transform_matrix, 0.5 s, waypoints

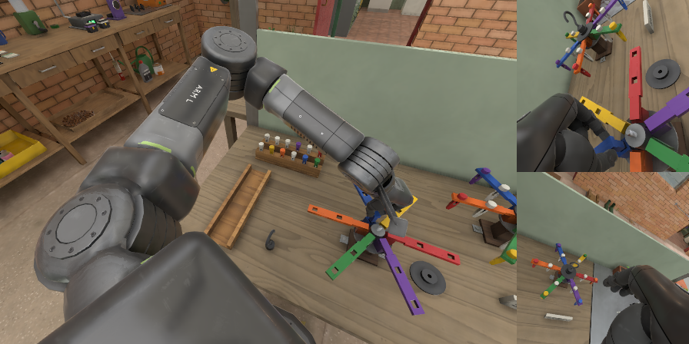R 416 -286 510, 0 0 -100, 100 0 0, 96, tips 15 -12 123, 21 106 124, 4 106 125, -13 107 122, -28 104 102. L 440 42 135, 8 10 -99, -78 62 0, 3, tips 16 -34 124, 17 -59 125, 7 -45 63, -11 -43 56, -22 -42 51. Base. Head 45 48. Camera 59 55 588, 45 47 -75, 71 -71 -2
right matrix: 0.001 1.000 0.001 0.416 1.000 -0.001 -0.001 -0.286 -0.001 0.001 -1.000 0.510; gripper: 0.096; thumb: 0.015 -0.012 0.123; index: 0.021 0.106 0.124; middle: 0.004 0.106 0.125; ring: -0.013 0.107 0.122; little: -0.028 0.104 0.102
left matrix: -0.619 -0.782 0.080 0.440 -0.775 0.624 0.101 0.042 -0.129 0.001 -0.992 0.135; gripper: 0.003; thumb: 0.016 -0.034 0.124; index: 0.017 -0.059 0.125; middle: 0.007 -0.045 0.063; ring: -0.011 -0.043 0.056; little: -0.022 -0.042 0.051
base: 0.000 0.000 0.000
head: 0.786 0.839

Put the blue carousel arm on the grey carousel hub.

right matrix: 0.001 1.000 0.001 0.416 1.000 -0.001 -0.001 -0.287 -0.001 0.001 -1.000 0.510
left matrix: -0.603 -0.788 0.124 0.441 -0.774 0.615 0.150 0.040 -0.194 -0.006 -0.981 0.133; gripper: 0.000; thumb: 0.019 -0.052 0.118; index: 0.019 -0.042 0.119; middle: 0.007 -0.044 0.064; ring: -0.010 -0.043 0.056; little: -0.021 -0.041 0.051
head: 0.784 0.838
